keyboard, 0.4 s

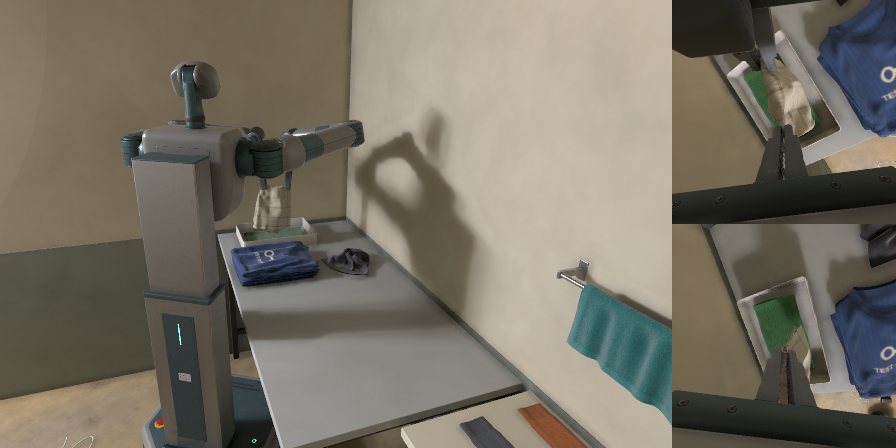R -220 596 2043, -11 96 24, -10 23 -97, 10. L -333 596 2036, 8 97 22, -6 23 -97, 4. Base. Camera 900, 1 36 93, 100 -2 0

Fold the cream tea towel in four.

R> d21 r3 s9 e9 j1 x5 L> d22 r4 w16 e8 j2
